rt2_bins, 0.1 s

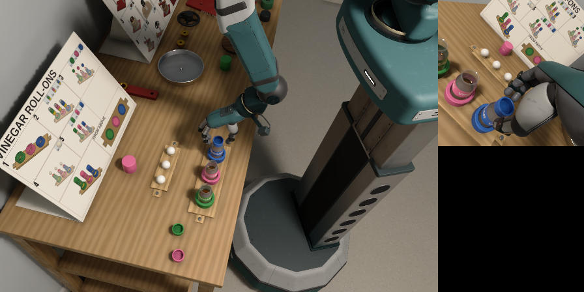R 380 -56 97, 1 4 -100, 96 -29 0, 41, tips 15 19 125, 24 75 125, 6 74 125. Base. Camera 577 514 987, -18 -52 -84, -97 22 8

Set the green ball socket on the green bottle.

0 128 128 133 128 128 128 141 128 128 128 128 128 128 128 128 128 128 128 128
